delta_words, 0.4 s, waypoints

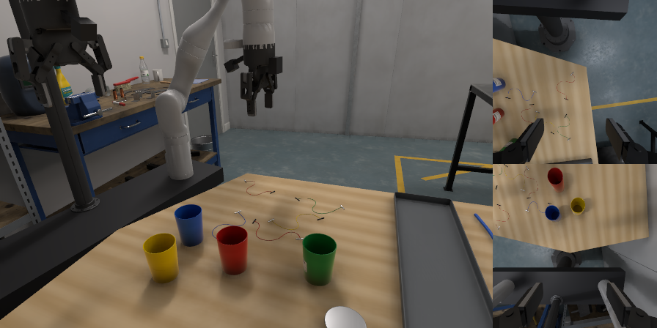R -301 80 515, 0 100 0, -56 0 -83, 85. L 28 170 742, 0 100 0, 52 0 86, 83. Camera 1241, -2 40 91, 100 5 0

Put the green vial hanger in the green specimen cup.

R left 51 open 1 L right 37 down 53 near 43 ccw 22 close 53
